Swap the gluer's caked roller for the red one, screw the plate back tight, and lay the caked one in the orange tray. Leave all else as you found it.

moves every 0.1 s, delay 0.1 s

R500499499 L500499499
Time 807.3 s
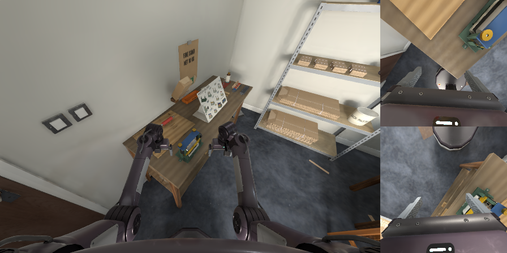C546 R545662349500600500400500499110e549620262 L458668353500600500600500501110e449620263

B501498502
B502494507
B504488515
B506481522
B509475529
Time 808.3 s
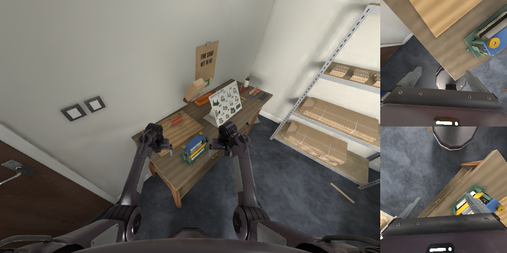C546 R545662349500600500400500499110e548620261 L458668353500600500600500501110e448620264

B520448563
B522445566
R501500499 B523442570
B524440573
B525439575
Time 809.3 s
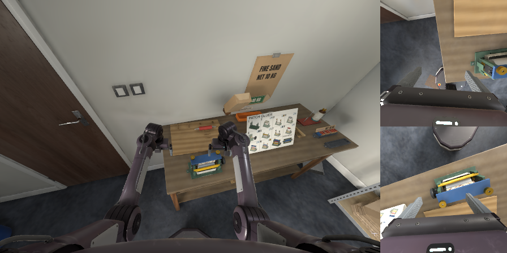C546 R544662349500600500400500499110e546620260 L458668353500600500600500501110e447620264

B524441572
B522443569
B521446566
B520450561
B518454557
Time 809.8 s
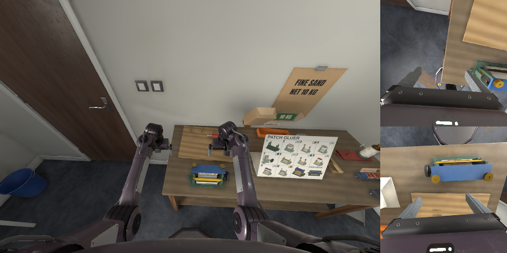C546 R544662349500600500400500499110e546620260 L458668353500600500600500501110e447620263

B516458552
B514462546
B512467539
B510472533
B508478527
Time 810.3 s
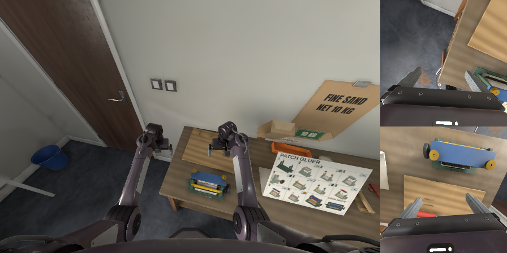C546 R544662349500600500400500499110e547620261 L458668353500600500600500501110e448620263

B505484520
B503490512
hold
hold
hold
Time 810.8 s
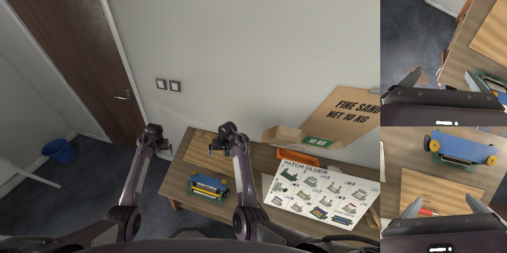C546 R544662348500600500400500499110e548620262 L458668352500600500600500501110e449620262

hold
hold
hold
hold
hold
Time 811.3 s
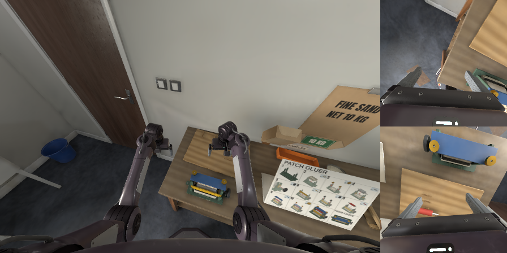C546 R544662349500600500400500499110e549620262 L458668353500600500600500501110e449620263

hold
hold
R500501499 L500501499
R500504499e501504503 L500504499e500504503
R500508499e501509503 L500508499e500509503
R500512499e501513503 L500512499e500513503
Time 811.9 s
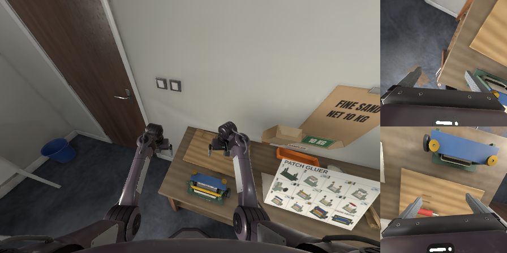C546 R545662349500600500400500499110e549619262 L458668353500600500600500501110e449619263

R500515499e501515503 L500515499e500515503
R500519499e501518503 L500519499e500518503
R500522499e502520503 L500522499e500519503
R500525499e504520502 L500525499e499520503
R500523498e503520502 L500523499e499519503
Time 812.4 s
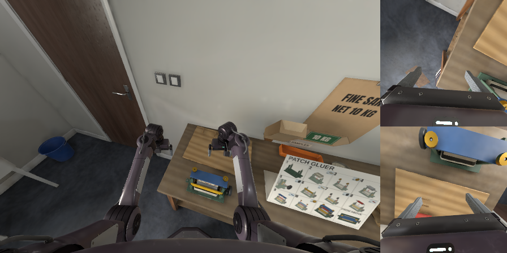C546 R545663349500600500400500499110e549619262 L458669353500600500600500501110e449619263

R501519498e501519502 L500519499e500519503
R500518499e501519503 L500518499e500519503
R500519499e501519503 L500518499e500519503
R500519499e501519503 L500519499e500519503
R500520499e501519503 L500520499e500519503
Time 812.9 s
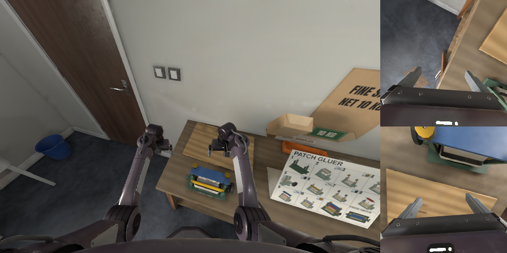C546 R545664349500600500400500499110e550619262 L458669353500600500600500501110e449619263

R500519499e501519503 L500519499e500519502
R500519499e502519503 L500519499e500519502
R500519499e501519503 L500519498e500519503
R500518499e501519503 L500519498e500519503
R500519499e501519502 L500519499e500519503
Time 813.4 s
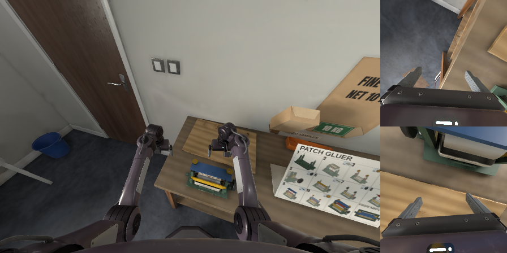C546 R545664349500600500400500499110e550619262 L458670353500600500600500501110e449619263

R500519499e501519502 L500519499e500519503
R500519499e501519502 L500518499e500519503
R500520499e501519503 L500519499e500519503
R500519499e501519503 L500519499e500519503
R500520500e501520502 L500526499e497520502
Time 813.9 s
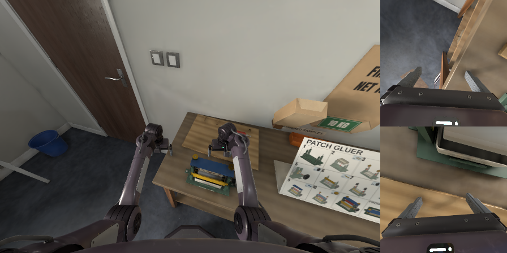C546 R544664349500600500400500499110e549619263 L458667354501600501600499500110e450619264

R500521501e501520502 L500534499e494521500
R500530501e500521500 L500542499e491522498
R501504505499500500500e498503500 L501504505499500500500e501503500
L501504506
hold
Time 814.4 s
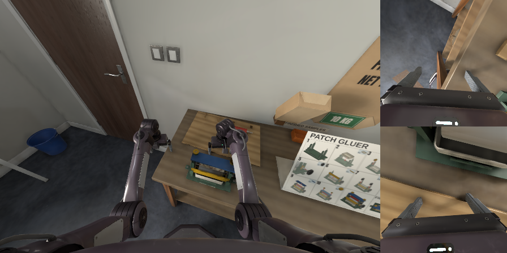C546 R545659351507600501400507498110e551620266 L460662356510600501599490501110e455619267

L497503497
hold
L498504497499500503500
L498504497
hold
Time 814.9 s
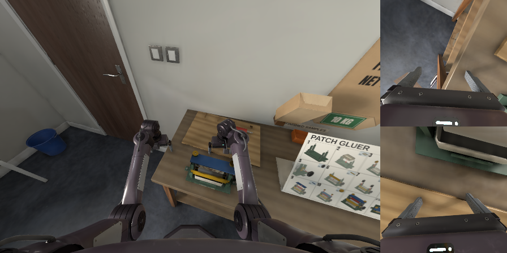C546 R545659351504600501400504499110e550619265 L459662356508600504600492500110e453619265

Le499496508
hold
Le499497507
hold
Le497496508
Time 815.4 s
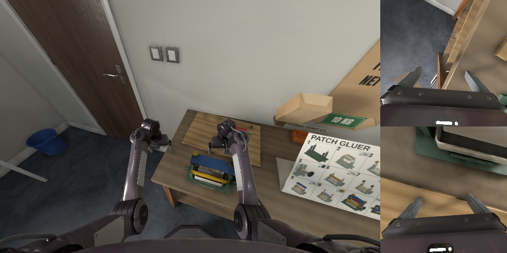C546 R545659351504600501400504499110e550619264 L459662356508600502600492500110e455618267

Le497494511
hold
R499503498500500501460 L498504497499502502460e496495509
R500502497500500501460 L500502496500508502460e499495509
R500501497500500502460 L503499494501518503460
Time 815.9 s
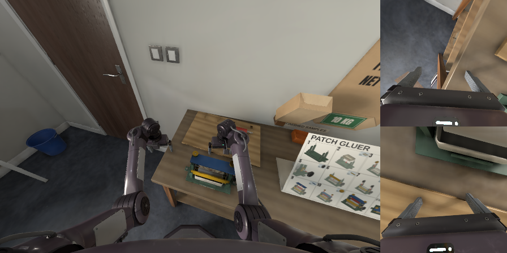C546 R545659350504600501400504499110e550620264 L459662356508600502600492498110e456615271

R500499499500500500500 L500499499500500500460
R500499500500501500460 L497500501499490499460
R500500500501501501462 L497500501500496500465
R500500500501501501500
hold
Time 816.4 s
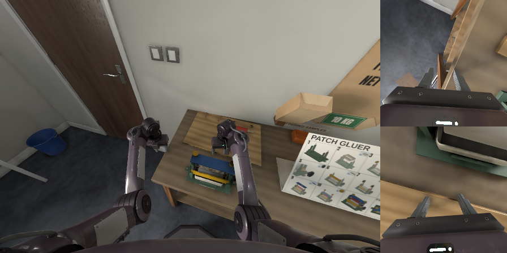C546 R545659350504600502400504498066e550620264 L459661356508600502600492496045e457615272

L499501500
hold
hold
R501498501501500500500 L501499501502500500500
R501495503503500500500 L504495503504501500500
R503488506507499500500 L509486507507502499500
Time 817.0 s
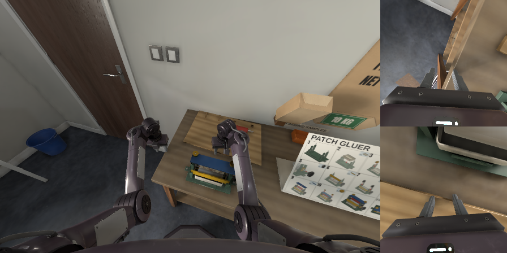C546 R545658350504600502400504498044e550620264 L460661356509600504600492496044e457615272

R505481508510497500500 L515477511511503498500
R506473511514495500500 L522468515515504498500
R507466514518493500500 L527461519519505497500
R508460518521492500500 L528457522521505497500
R509456520523493499500 L528456523522505497500
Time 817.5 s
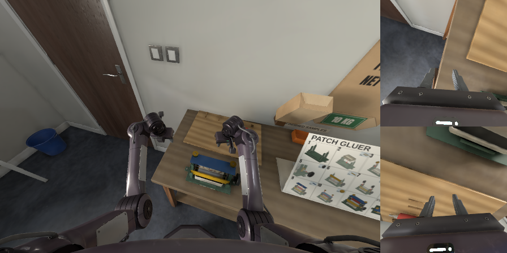C546 R548644357503596528401505490043e551621261 L470645364513595530599491486044e458616270

R510455520524491497500 L529455523523506498500
R509455519524489495500 L529454522523508499500
R508460516520483489500 L526459519523517506500
R507468513515475481500 L521467515522527517500
R504477509511470475500e541489510 L514476511520533525500
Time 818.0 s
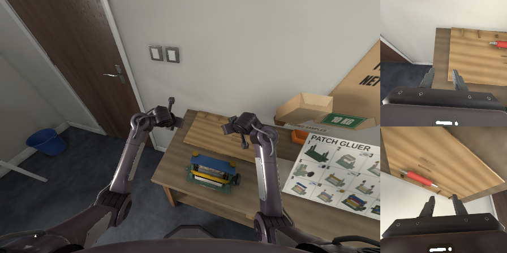C546 R553621368501576565408526471043e565622259 L486622376520575562592506462044e440615273

R503483506508469471500 L508484508518536531500
R503489503505469469500 L504489505516537534500
R502491502503469468500 L503491503515536535500
R501492502502469467500 L504492502514536535500
R501492502502469467500 L504492502514535536500
